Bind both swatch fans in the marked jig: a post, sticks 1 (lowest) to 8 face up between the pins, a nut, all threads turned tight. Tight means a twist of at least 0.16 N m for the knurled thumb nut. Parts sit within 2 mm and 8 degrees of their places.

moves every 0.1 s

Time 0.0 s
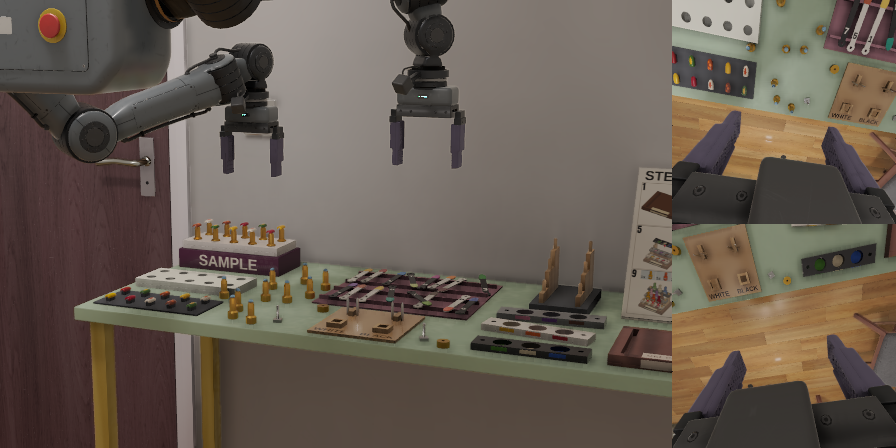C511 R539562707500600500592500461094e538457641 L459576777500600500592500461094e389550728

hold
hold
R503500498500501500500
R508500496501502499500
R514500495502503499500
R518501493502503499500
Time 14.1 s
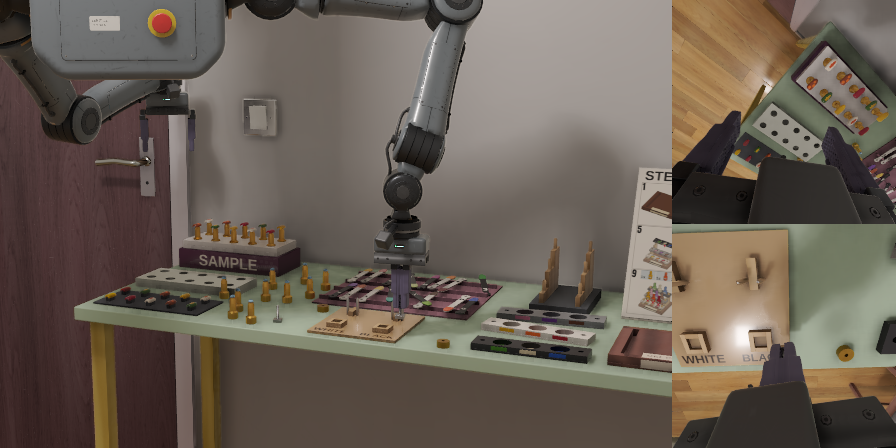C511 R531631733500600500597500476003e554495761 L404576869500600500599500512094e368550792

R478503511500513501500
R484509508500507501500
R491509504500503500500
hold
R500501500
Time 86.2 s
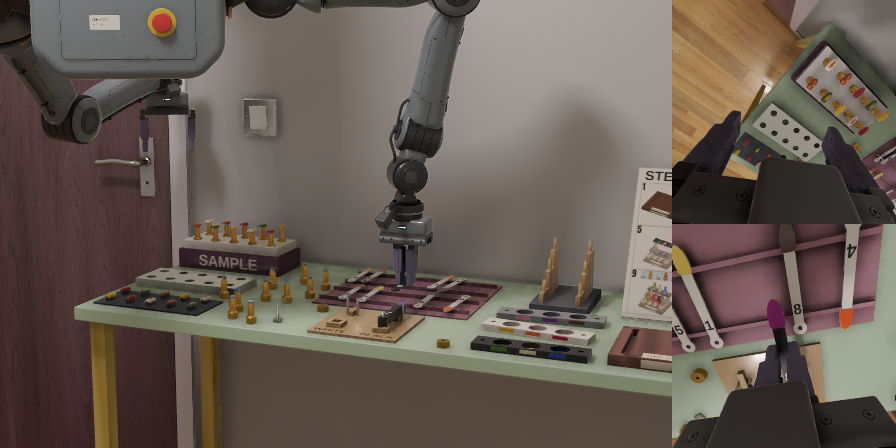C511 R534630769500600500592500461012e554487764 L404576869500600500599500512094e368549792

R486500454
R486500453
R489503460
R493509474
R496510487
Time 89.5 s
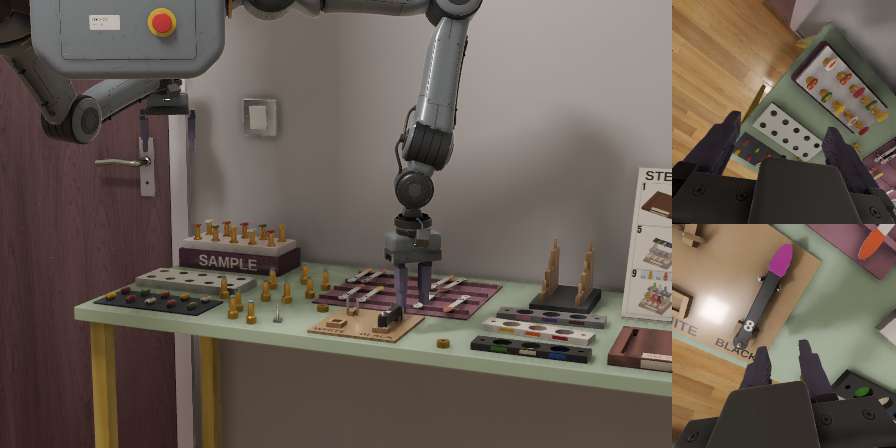C511 R537630734501600500592499539034e554492762 L405576869500600500599500512094e368549792

R520501469500451500500
R521500469500451500500
R520503470500453500500
R518508471500455500500
R513514478500466500500
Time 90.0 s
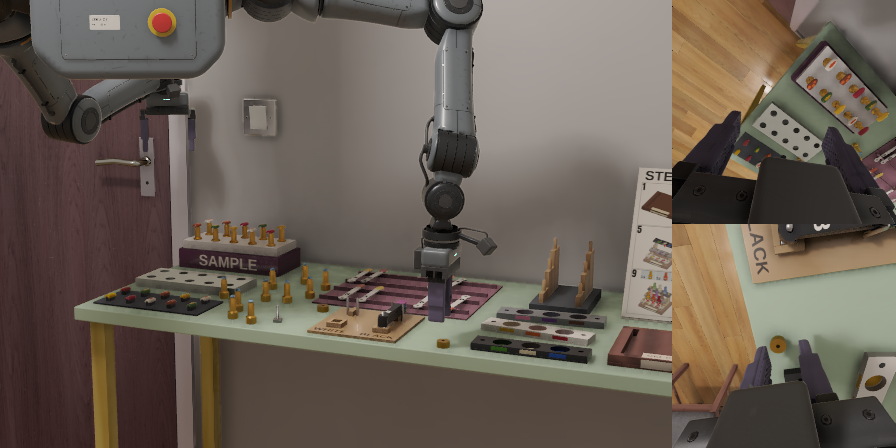C511 R547632719499600500534500594034e554499758 L405576870500600500599500512094e368549792

R507519489500484499500
R502516497e497516499
R500507500
hold
R501500499499500500500
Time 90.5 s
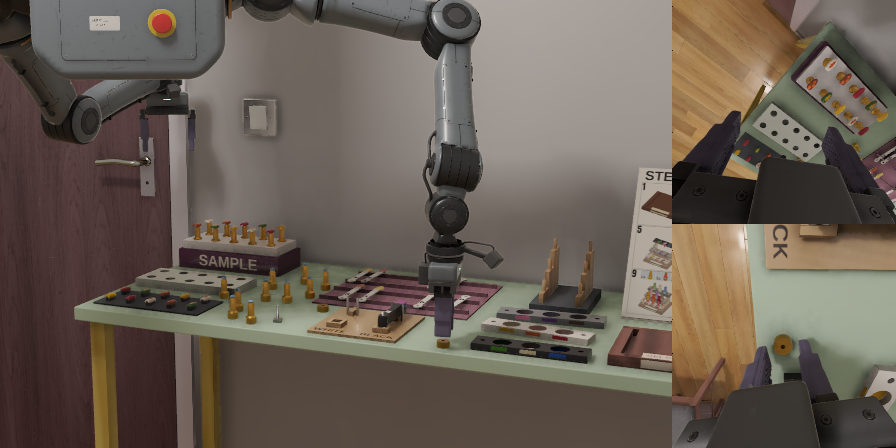C511 R549638716500600500520500598034e553506756 L405576870500600500599500512094e368550792

hold
hold
R499506500
R499512499
R498513499
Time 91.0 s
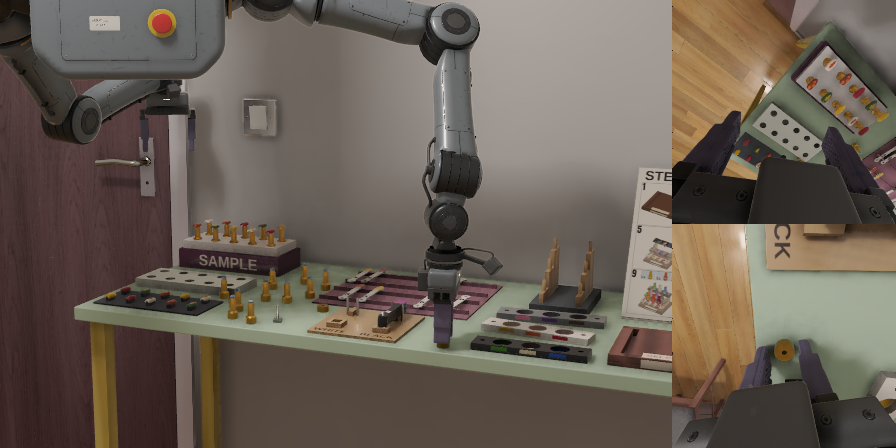C511 R548641715500600500520500598034e552508756 L405576870500600500599500512094e368550792

R500510499
R500506500
hold
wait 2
R500500499500500500466
hold
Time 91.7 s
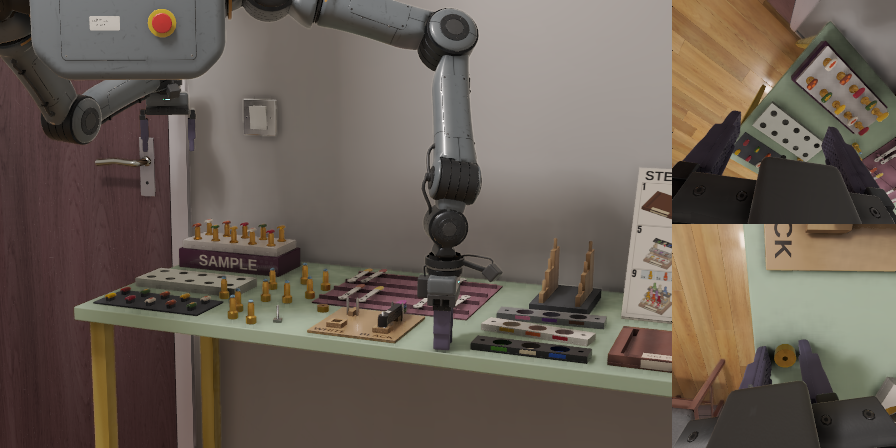C511 R548644715500600500520500598034e551511755 L404576870500600500599500512094e368550792

hold
hold
hold
hold
R500494500
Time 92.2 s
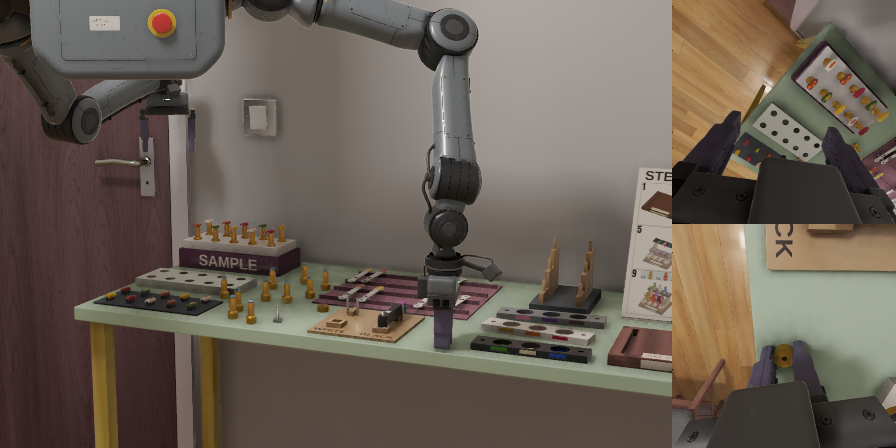C511 R548644715500600500520500598022e551511755 L404576869500600500599500512094e368550792

R500485500
R500475501500493500500
R496468504500481500500
R490471508500468500500
R482483513500457500500
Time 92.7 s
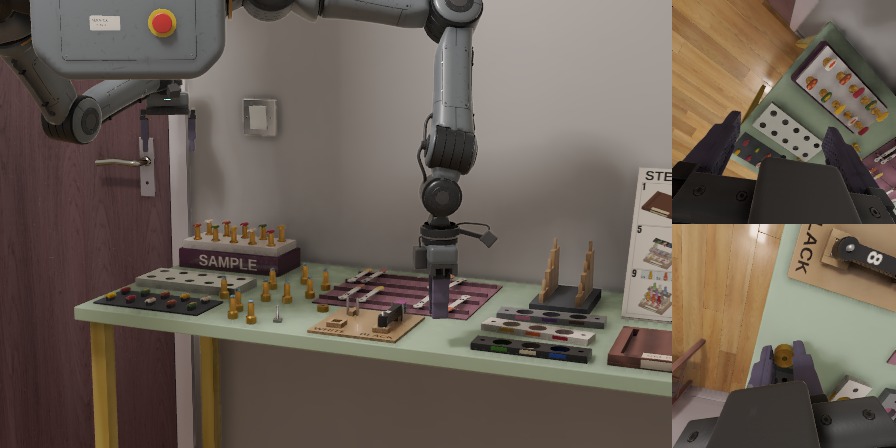C511 R545630718501600499484501599022e554498758 L405576870500600500599500512094e368550792

R477493517500452500500
R475497519500450500500
R475499518500450500500
R475501519501450500500
R475501519500450500500
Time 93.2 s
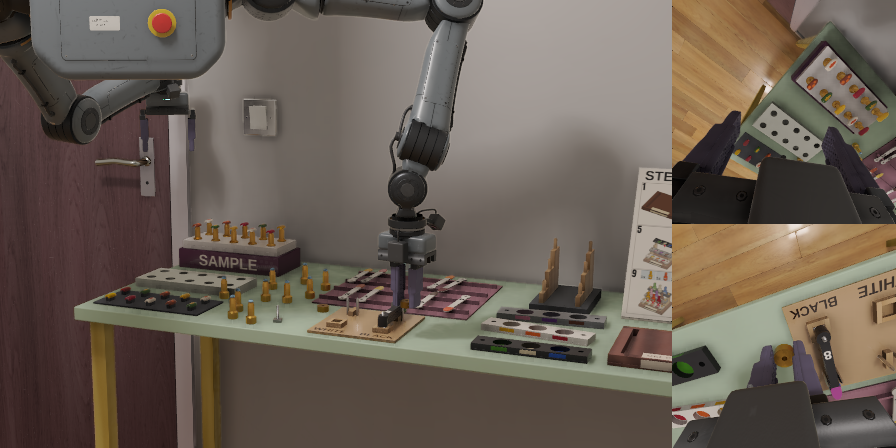C511 R531629728501600500410501543022e554495760 L404576869500600500599500512094e368550792

R475500519500450500500
R479503517500458500500
R484509512500472500500
R490509506500485500500
hold
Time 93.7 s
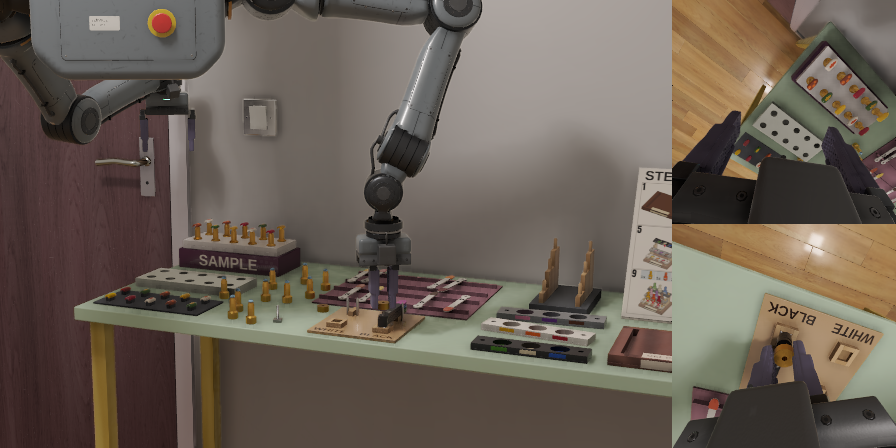C511 R522631735501600500401501489022e554497761 L404576870500600500599500512094e368550792

R500501501
hold
R500500500
hold
R501501499499500500500
R501503499
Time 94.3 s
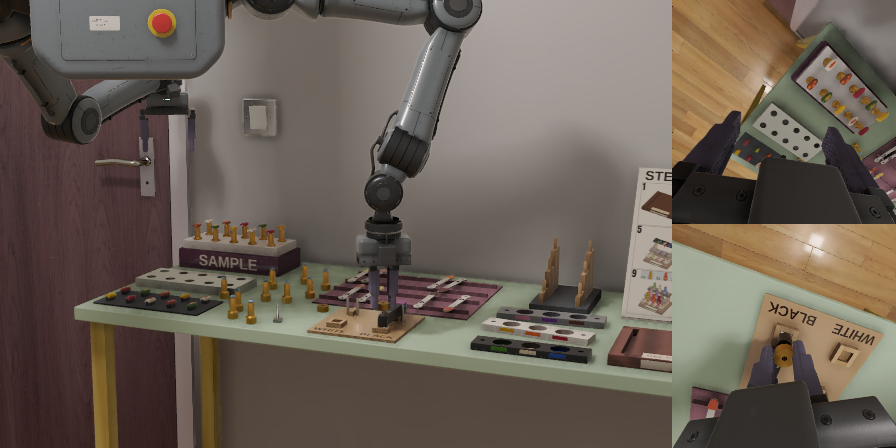C511 R523632735501600500401501488022e554498761 L404576869500600500599500512094e368550792

R500505500
R499505500
R500504500
R501503500
R500502500
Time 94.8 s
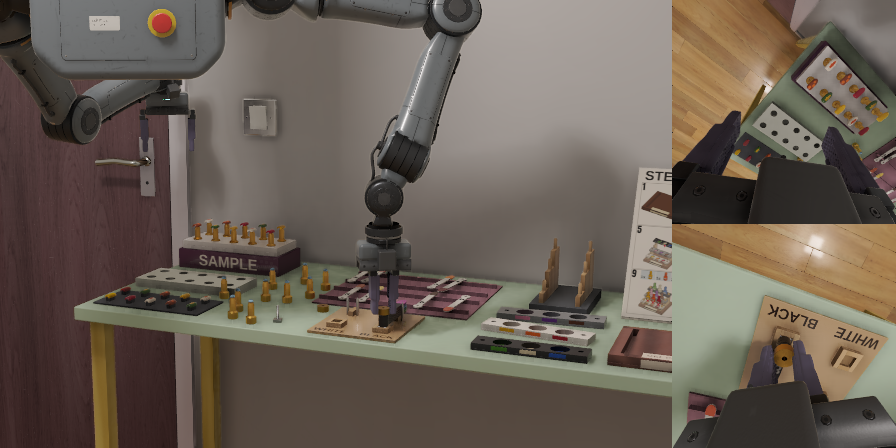C511 R522634734501600499401501488022e554499760 L404576869500600500599500512094e368550792

hold
hold
R500501501500521500500
R500501501500543500500
R500501500500550500500
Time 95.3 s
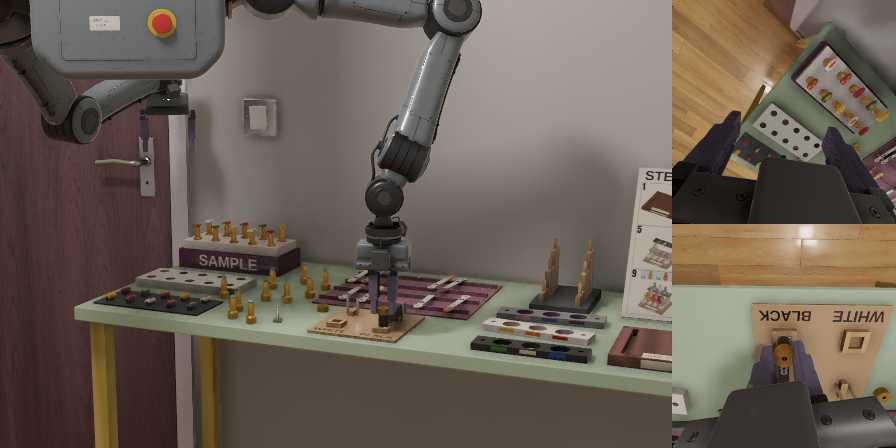C511 R522634734500600499404501529022e554499760 L405576869500600500599500512094e368550792

R500501500500550500500
R500501501500550500500
R500501501500551499500
R500501500500551499500
R501501500501551500500
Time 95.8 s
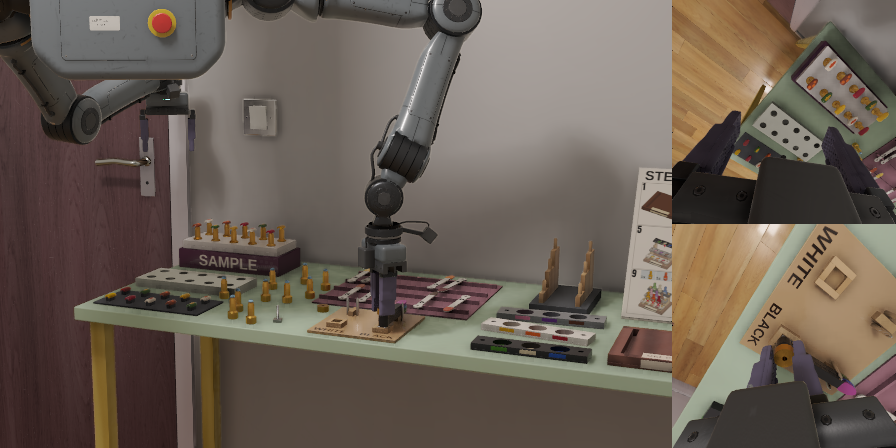C511 R522634734500600499469501595022e554499760 L404576870500600500599500512094e368550792

R501501500501550500500
R501501500500550499500
R500501501499551499500
R501501500500551500500
R501501500501551500500
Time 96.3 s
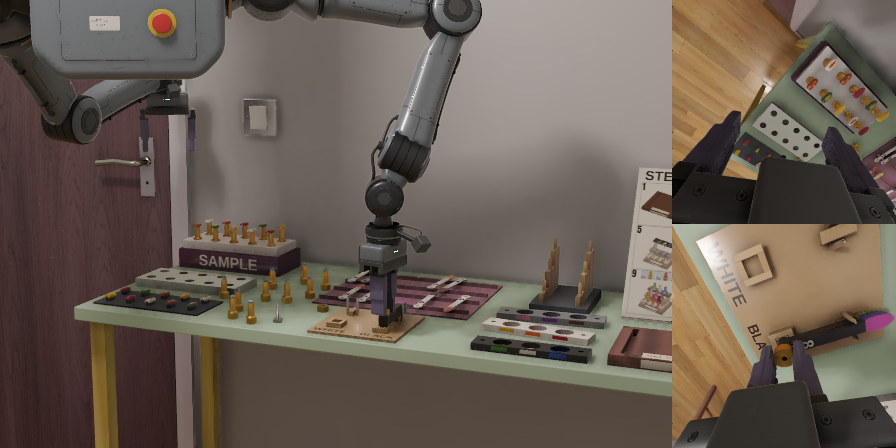C511 R522634735500600500561500580022e554499760 L404576870500600500599500512094e368550792

R501501500500551499500
R501501500500550499500
R501501500500550500500
R501501500500551500500
R500501500500551500500
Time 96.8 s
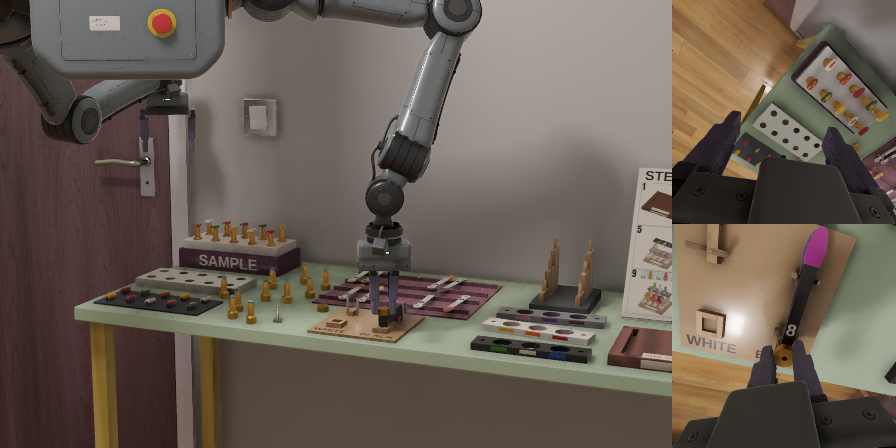C511 R522634735500600499600500495022e554499760 L404576870500600500599500512094e368550792

R500501500500550499500
R500501500500550499500
R500501500500551500500
R500501500500551500500
R500501500500551500500
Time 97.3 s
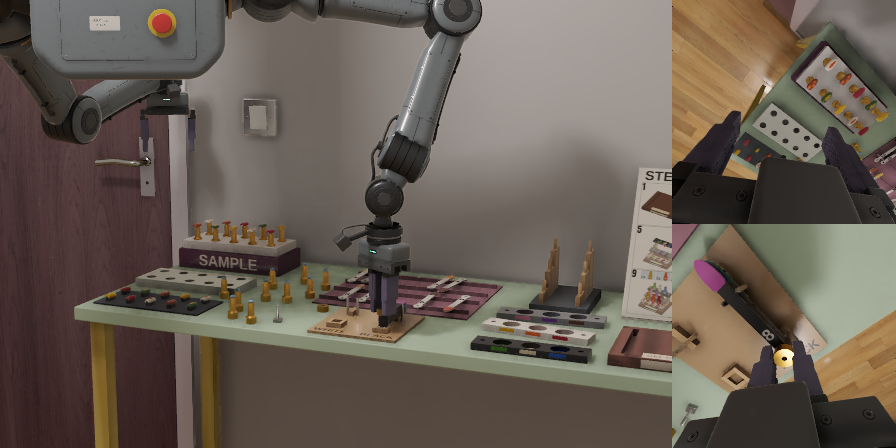C511 R522634735500600499553499415022e554499760 L405576870500600500599500512094e368550792

R500501500500547500500
R500501500500529500500
hold
hold
hold
R500501500500501500512
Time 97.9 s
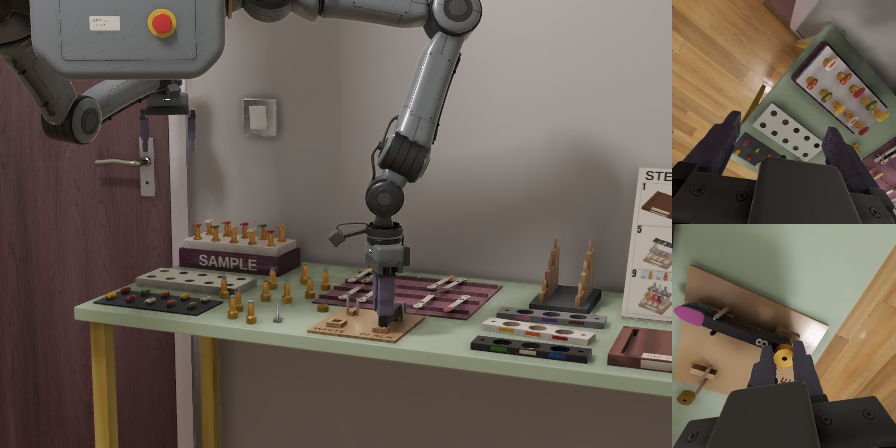C511 R522634735500600499521499402022e554499760 L405576869500600500599500512094e368550792

hold
hold
hold
hold
hold
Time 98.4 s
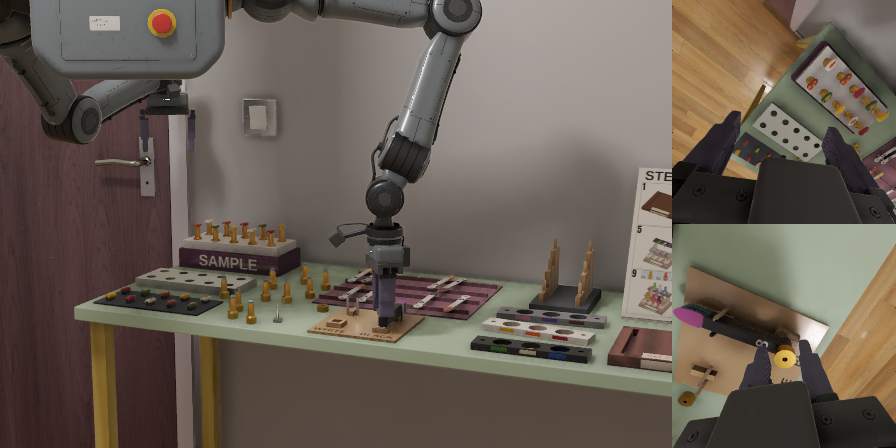C511 R523634735500600499520499402034e554499760 L404576869500600500599500512094e368550792

R500500500500488500500
R500500500500468500500
R500500500500454500500
R500500500500450500500
R500500500500450500500
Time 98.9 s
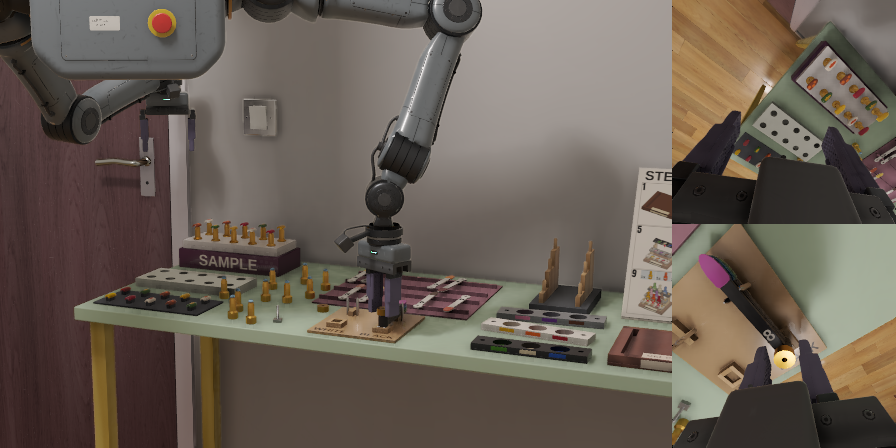C511 R523634735500600499573499432034e554499760 L404576870500600500599500512094e368550792

R500500500500450500500
R500500500500450500500
R500500500500450500500
R500500500500450500500
R500500500500450500500
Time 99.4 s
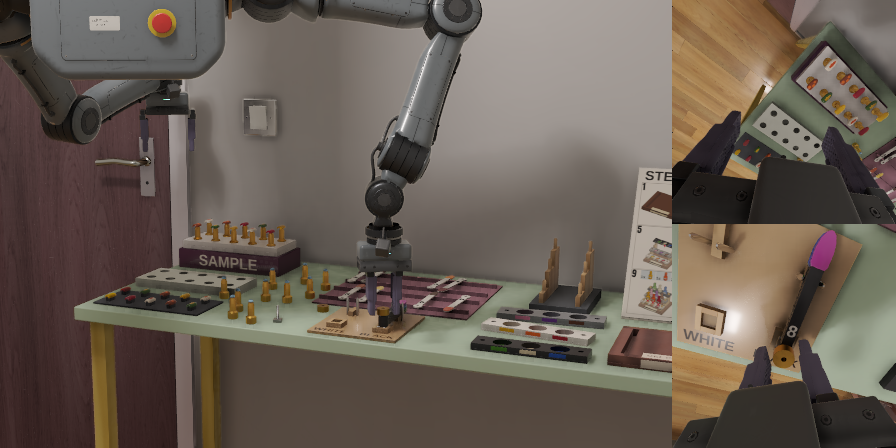C511 R523634735501600500598500521034e554499760 L404576870500600500599500512094e368550792

R500500500500450500500
R500500500500450500500
R500500500500450500500
R500500499500450500500
R500499499499451500500
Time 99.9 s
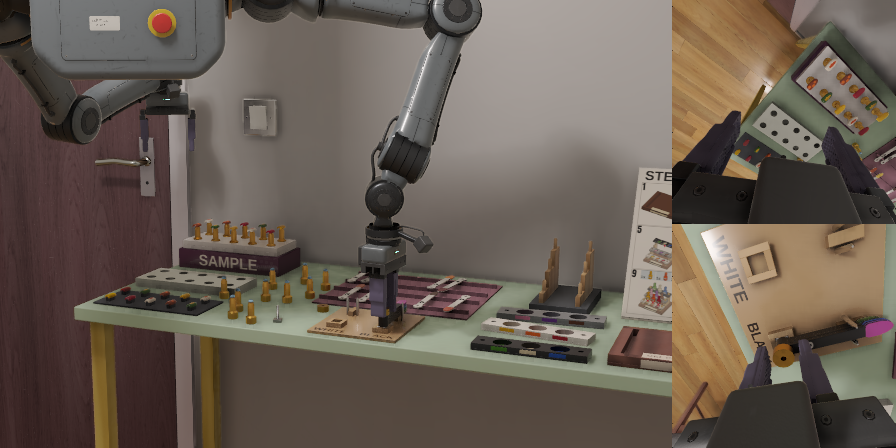C511 R523634735500600500538500593034e554500760 L404576870500600500599500512094e368550792

R500499500499451500500
R500500501500450500500
R500500500500450500500
R500500500500450500500
R500500500500450501500
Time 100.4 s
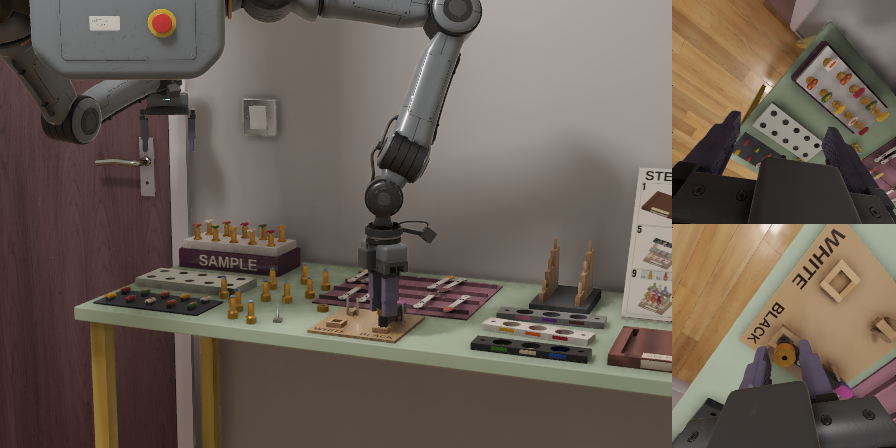C511 R523634734501600499454501589034e554499760 L404576869500600500599500512094e368550792

R500500500500450501500
R500500500500450500500
R500500500500450500500
R500500500500450500500
R500500500500450500500
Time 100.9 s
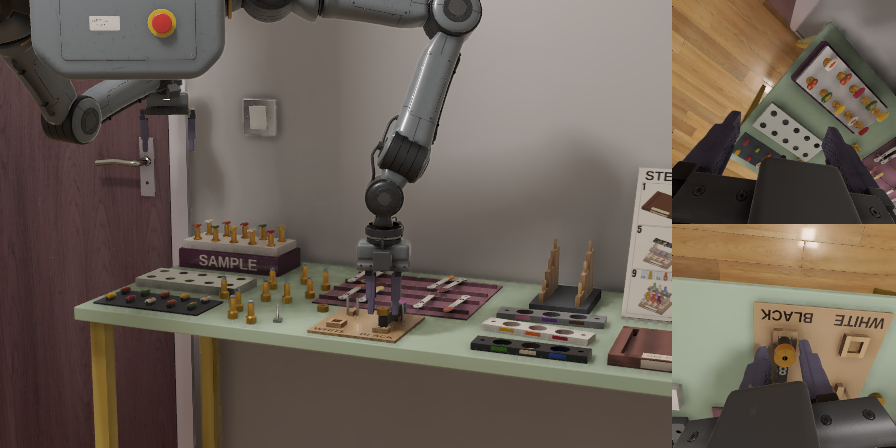C511 R523634734501600499400501503034e554499760 L404576870500600500599500512094e368550792

R500500500500450500500
R500500500500450501500
R500500500500450501500
R500500500500450500500
R500500500500450500500
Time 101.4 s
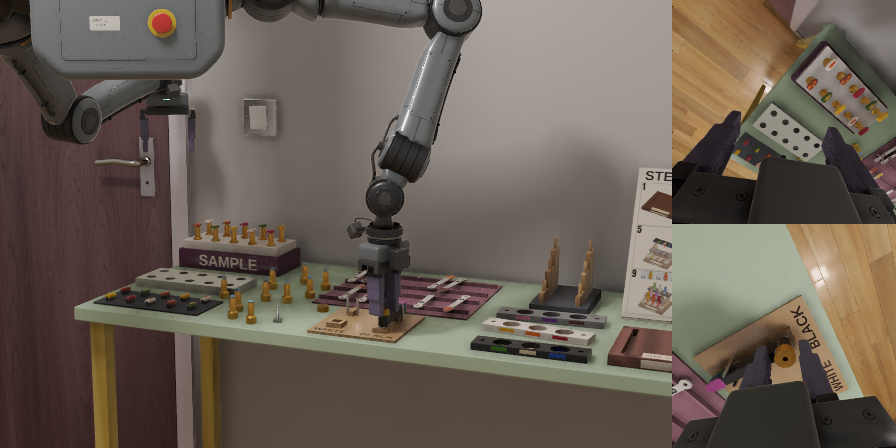C511 R523634734500600499433500426034e554499760 L405576870500600500599500512094e368550792

R500500500500461500500
R500500500500482500500
hold
R500500500
hold
R500500500500500500466
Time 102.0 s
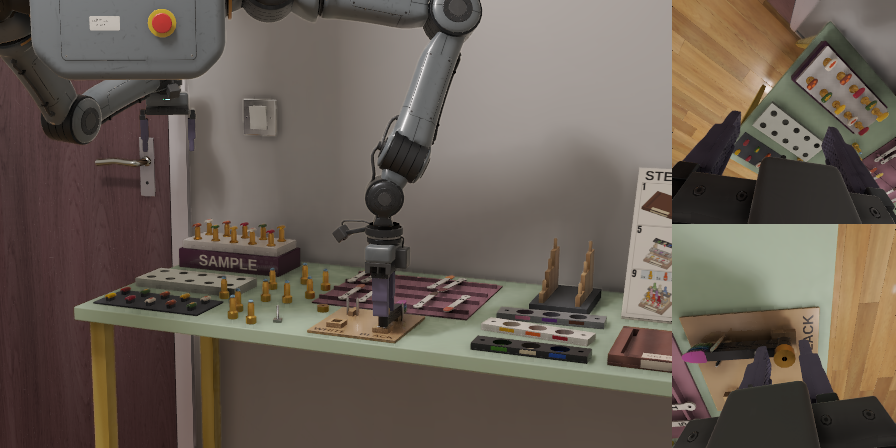C511 R523634734500600499472499404034e554499760 L404576870500600500599500512094e368550792

R500500500
hold
hold
hold
hold
R500500500500512500500
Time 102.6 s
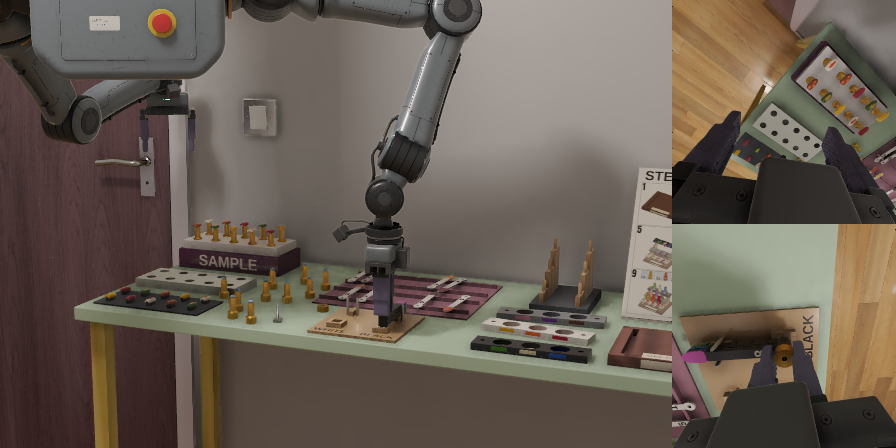C511 R523634734500600499472499404021e554499760 L404576870500600500599500512094e368550792

R500500500500532500500
R500500500500545500500
R500500500500549500500
R501501500500550499500
R501501500500550499500
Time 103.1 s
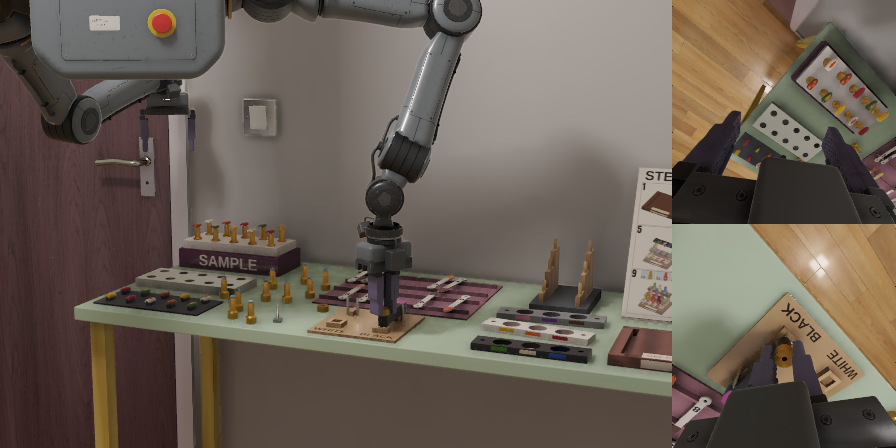C511 R522634734500600499411500454021e554499760 L404576869500600500599500512094e368550792

R501501500500550499500
R501501500500551499500
R501501500500550499500
R501501500500550499500
R501501500500550499500
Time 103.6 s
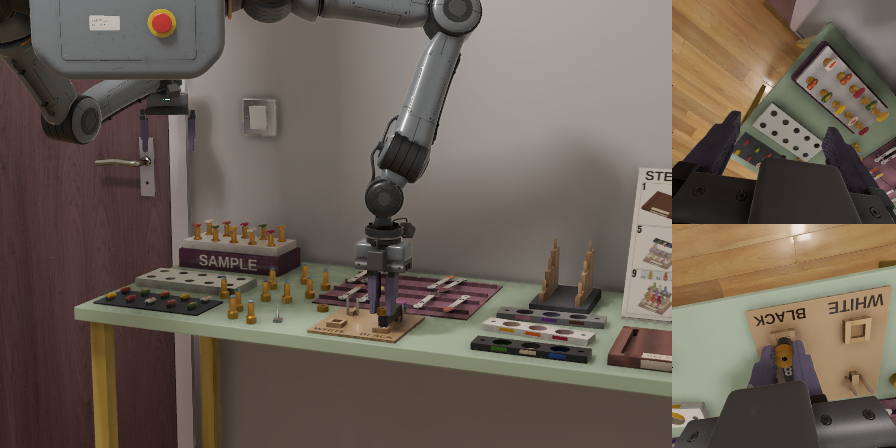C511 R522634734500600499412500547021e554499760 L404576869500600500599500512094e368550792

R501501500500550499500
R502501500500550499500
R502501500500550499500
R502501500500550499500
R502501500500550499500
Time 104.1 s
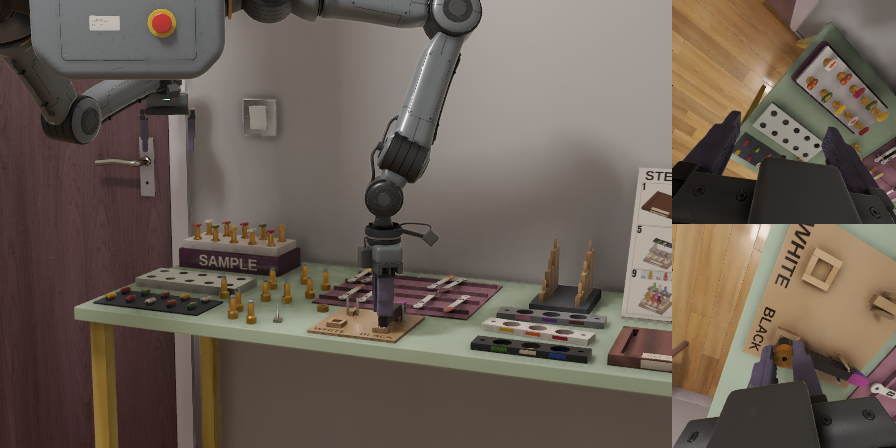C511 R522634734500600499488501599021e554499759 L404576870500600500599500512094e368550792

R502501500500550499500
R502501500500550499500
R502501499500550499500
R502501499500551499500
R501501499500550499500
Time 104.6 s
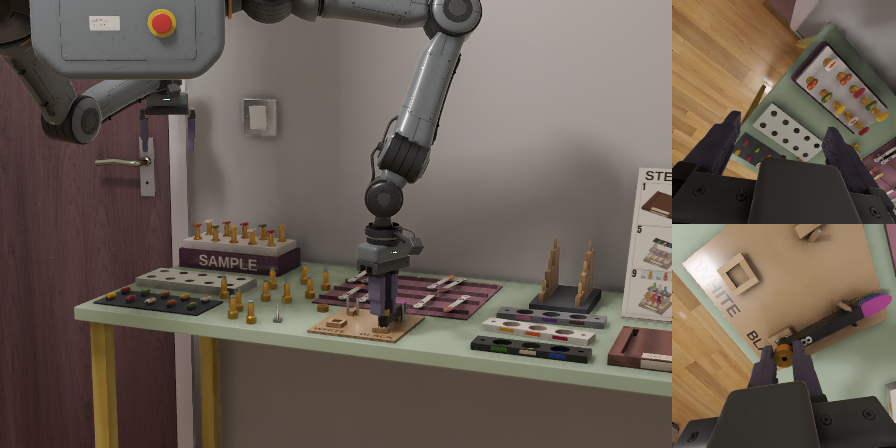C511 R522634735500600500575500566021e554499759 L404576870500600500599500512094e368550792

R501501499500550500500
R501501499499550500500
R501501499499550500500
R501501499500550499500
R501501499500550499500
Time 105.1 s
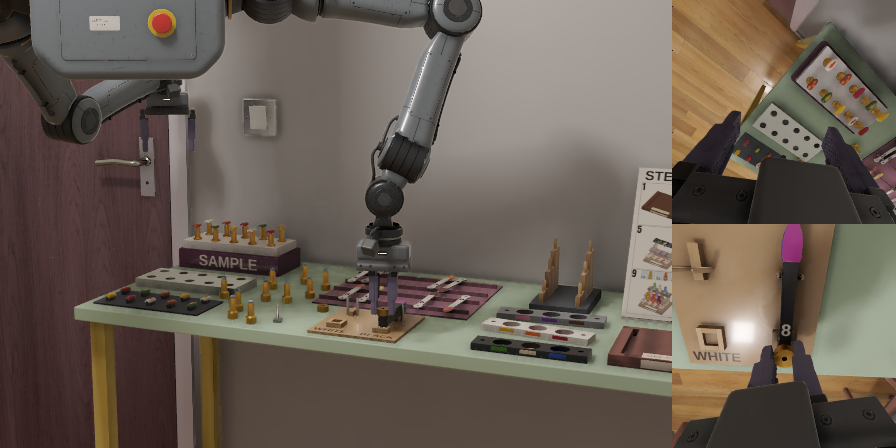C511 R522634735500600500599500485021e554499759 L404576870500600500599500512094e368550792

R501501499500550500500
R501501499500550500500
R500501499499550500500
R500501499499550500500
R500501499500539499500
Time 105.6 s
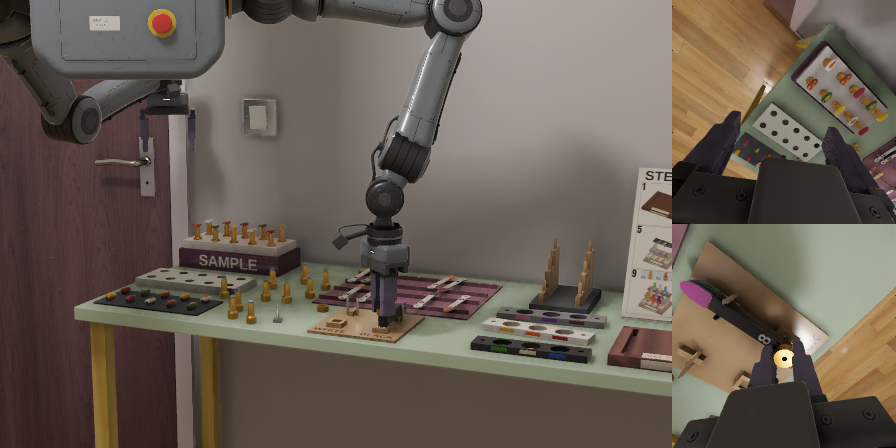C511 R523634735500600499544499410021e554499759 L405576870500600500599500512094e368550792

R500501499500518499500
R500501500500504500500
hold
hold
R500501500500500500513
hold
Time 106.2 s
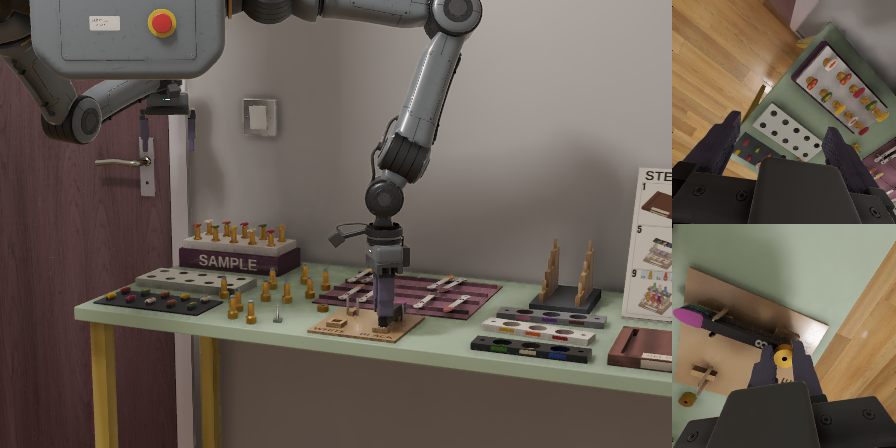C511 R522634734500600499519499402021e554499759 L405576869500600500599500512094e368550792

hold
hold
hold
hold
R500500499
hold
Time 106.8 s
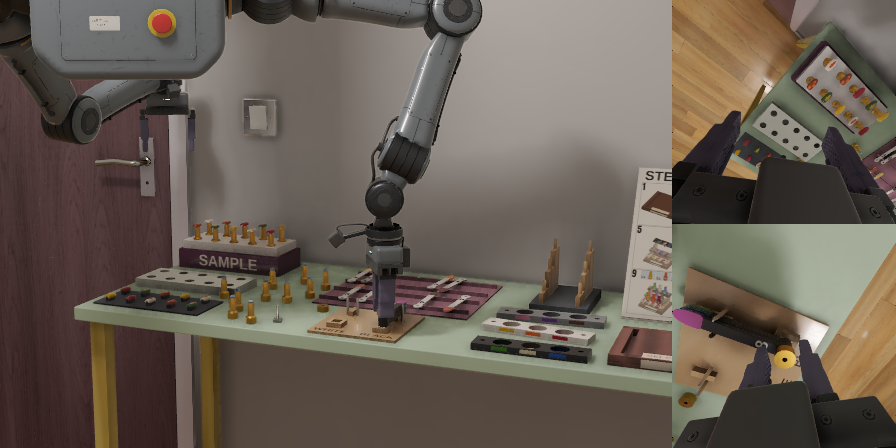C511 R523635734500600499519499402034e554499759 L404576870500600500599500512094e368550792

R500500500500488500500
R500500500500467500500
R500500500500454500500
R500500500500451500500
R500500500500450500500
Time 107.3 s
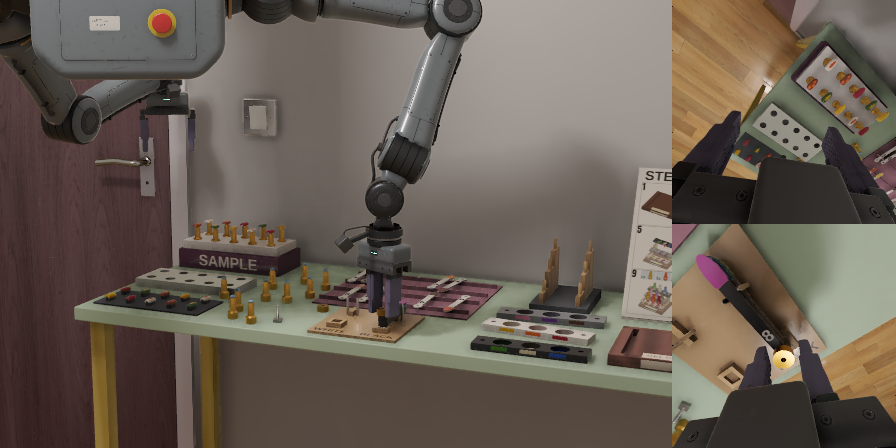C511 R523635734500600500566499424034e554499759 L404576869500600500599500512094e368550792

R500499500500450500500
R500499500500450500500
R500500500500450500500
R500500500500450500500
R500500500499450500500
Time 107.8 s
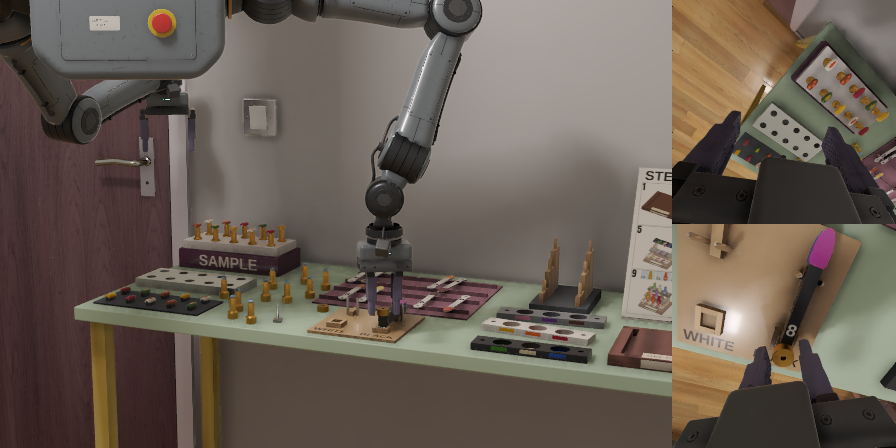C511 R523634734500600500599500511034e554499759 L404576870500600500599500512094e368550792

R500500500499450500500
R500500500500450500500
R500500500500450500500
R500500500500450500500
R500500500500450500500
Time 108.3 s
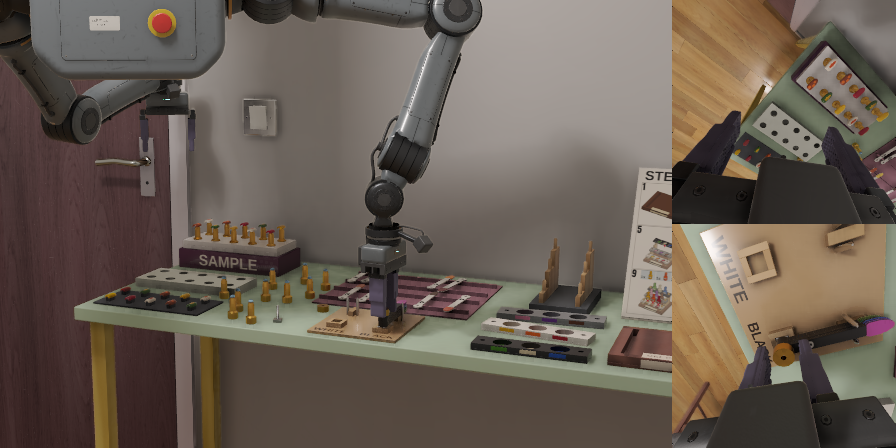C511 R523634734501600499539500592034e554499759 L404576870500600500599500512094e368550792

R500500500500450500500
R500500500500450500500
R500500500500450500500
R500500500500450500500
R500500500500450501500
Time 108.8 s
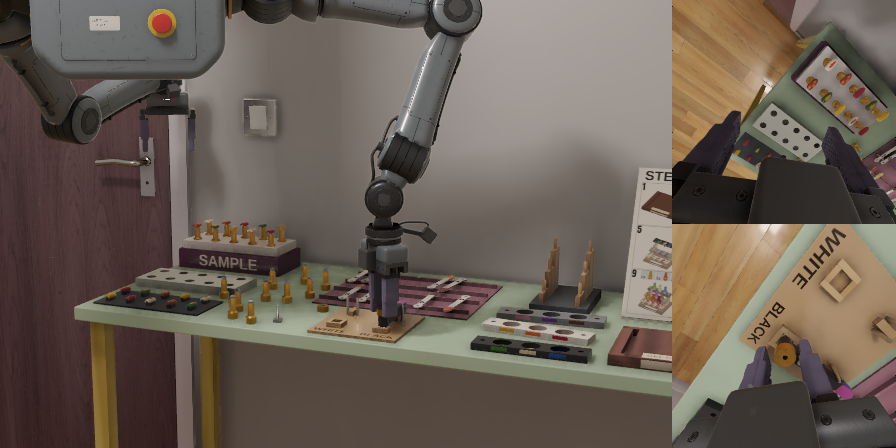C511 R523634734501600500454501589034e554499759 L404576869500600500599500512094e368550792

R500500500500450501500
R500500500500450500500
R499500500500451500500
R499500500500450500500
R500500500500450500500
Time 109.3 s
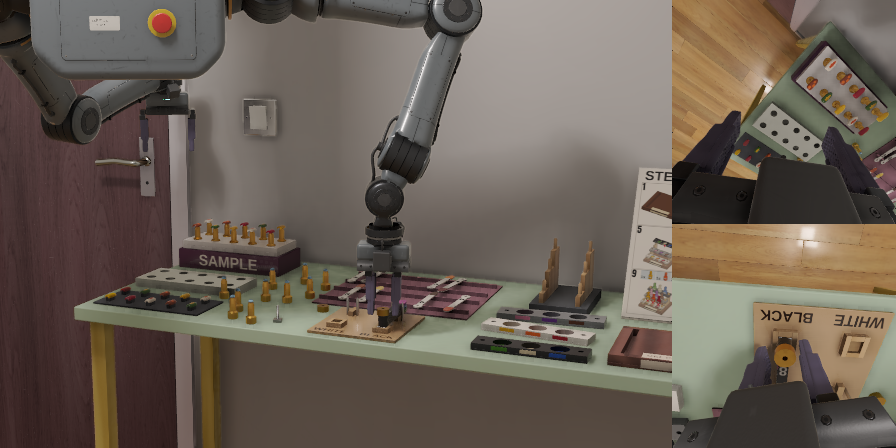C511 R522634734500600500400500504034e554499759 L404576870500600500599500512094e368550792

R500500500500450500500
R500500500500450500500
R500500500500450500500
R500500500500450500500
R500500500500450500500
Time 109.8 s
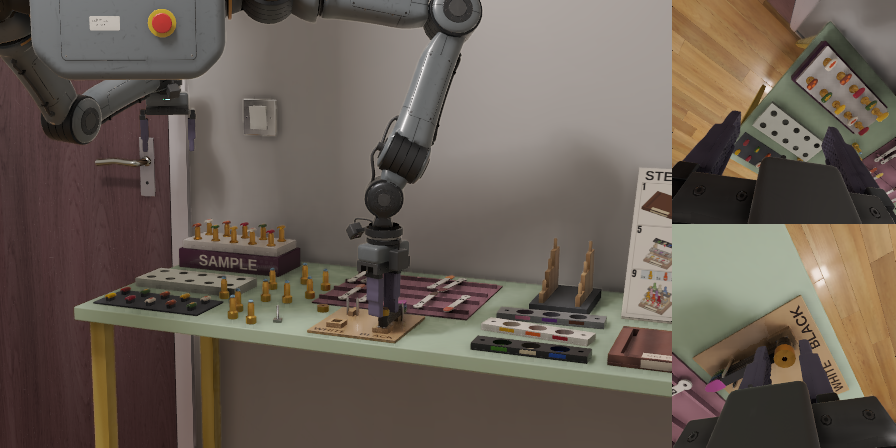C511 R523634734500600500440500420034e554499759 L404576870500600500599500512094e368550792

R500500500500462500500
R500500500500482500500
hold
hold
R500500500500501500466
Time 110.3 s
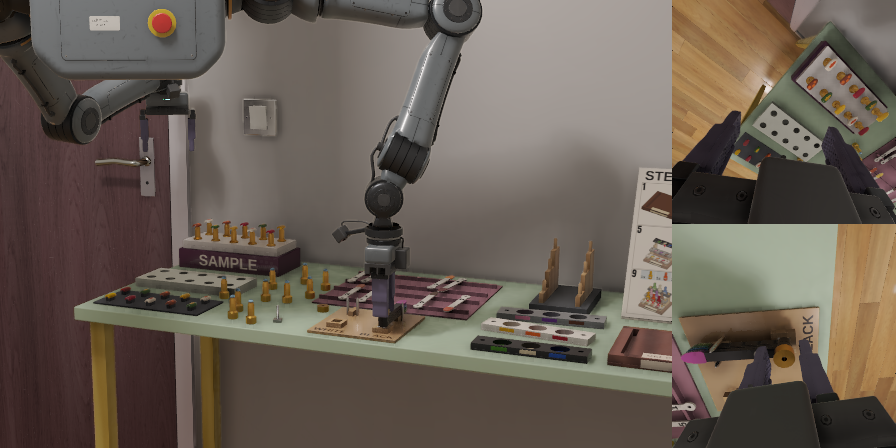C511 R522634734501600500472500404034e554499759 L404576870500600500599500512094e368550792

hold
hold
hold
hold
hold
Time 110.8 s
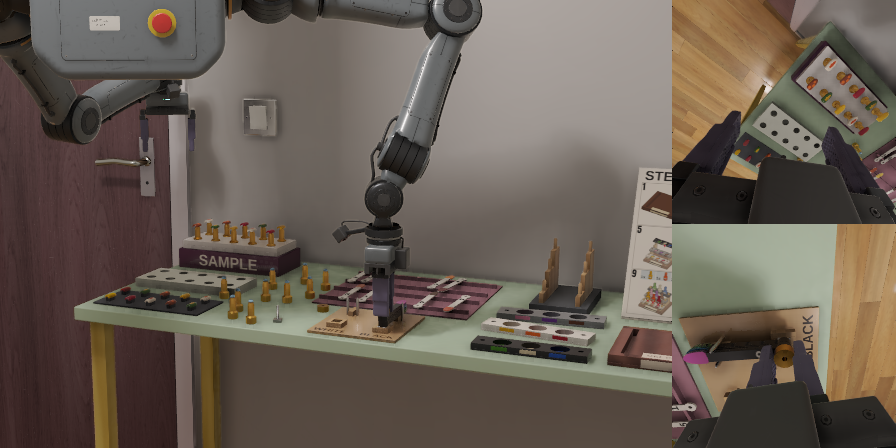C511 R522634734501600500471500404022e554499759 L404576870500600500599500512094e368550792

R500500500500503500500
R500500500500521500500
R500500500500540500500
R500500500500548500500
R501500500500550500500
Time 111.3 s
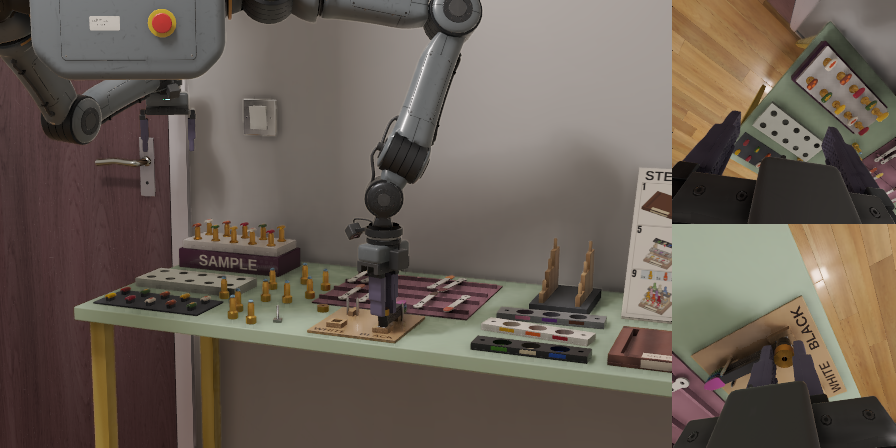C511 R522634734500600499428500431022e554499759 L404576869500600500599500512094e368550792

R501501501500550500500
R501501501500550500500
R501501501500550499500
R501501500500550499500
R501501500500550499500
